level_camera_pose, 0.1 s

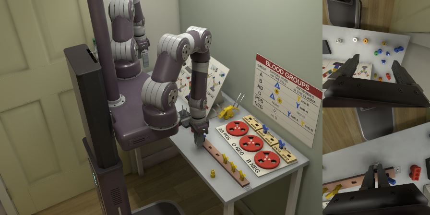R 76 1126 1285, 0 100 0, -38 0 93, 13. L -179 964 1780, 0 100 0, -40 0 91, 94. Base. Camera 1164, -5 58 81, 100 8 0
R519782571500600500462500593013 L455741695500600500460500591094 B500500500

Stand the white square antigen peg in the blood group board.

R519775571500600500462500593008
